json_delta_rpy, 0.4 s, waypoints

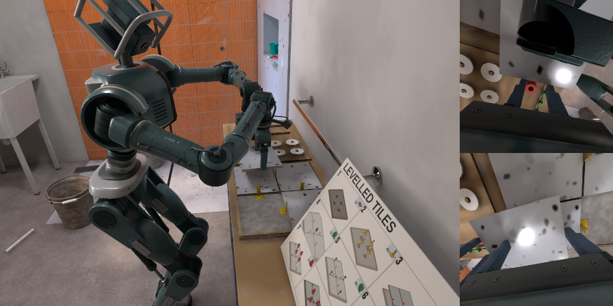R 451 -38 100, -3 9 -100, 15 -98 -10, 110. L 420 94 90, -1 4 -100, -98 -19 0, 40. Base. Camera 432 -1030 635, -8 88 -46, 100 6 -5

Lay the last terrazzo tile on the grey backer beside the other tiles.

{"right": {"position": {"x": -4.7, "y": 14.7, "z": 2.9}, "rotation": {"roll": 3.2, "pitch": 0.3, "yaw": 0.2}}, "left": {"position": {"x": 0.4, "y": -14.2, "z": 3.9}, "rotation": {"roll": -2.8, "pitch": -0.8, "yaw": -0.7}}, "base": {"forward": 6.1, "left": -66.3, "turn_left": -1.7}}
